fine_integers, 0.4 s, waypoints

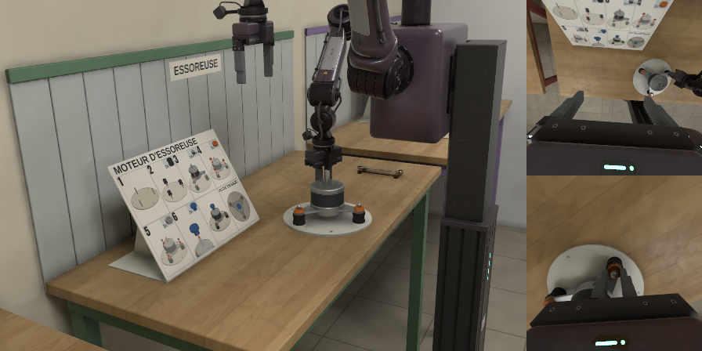R 330 -53 68, 0 0 -100, -40 -92 0, 21. L 343 296 452, 0 0 -100, 0 -100 0, 110. Base. Camera -352 1392 619, 50 -81 -31, -85 -52 -3
33027,-5271,6791,30717,-6453,-36,2091,34251,29608,45193,31412,-2,-40,11000,0,0,0

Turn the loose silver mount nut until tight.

33019,-5305,6813,30707,-6477,-32,0,34257,29595,45195,31422,-2,-19,11000,1,2,-1
